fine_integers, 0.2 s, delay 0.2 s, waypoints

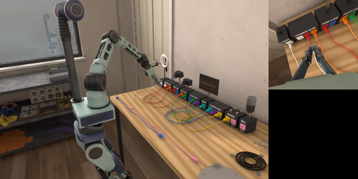R 635 267 87, 50 -9 -86, -17 -99 0, 12. Base. Camera -215 -1141 685, 37 85 -36, 90 -42 -6
63544,26697,8699,29758,-2528,8031,1176,0,0,0

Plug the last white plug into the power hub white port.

66132,29311,7323,30201,-836,8200,0,9,11,-2
